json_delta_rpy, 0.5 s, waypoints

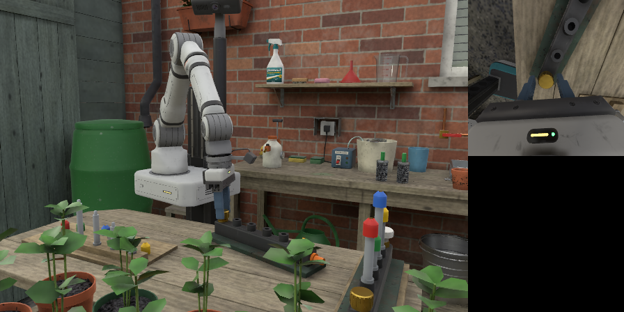R 319 517 76, -4 7 -100, 92 40 -1, 44. Camera 1053 1165 373, -76 -63 -15, -64 77 1

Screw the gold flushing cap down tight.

{"arm": {"position": {"x": 0.0, "y": -0.5, "z": 0.8}, "rotation": {"roll": -4.1, "pitch": -1.5, "yaw": 48.9}}}
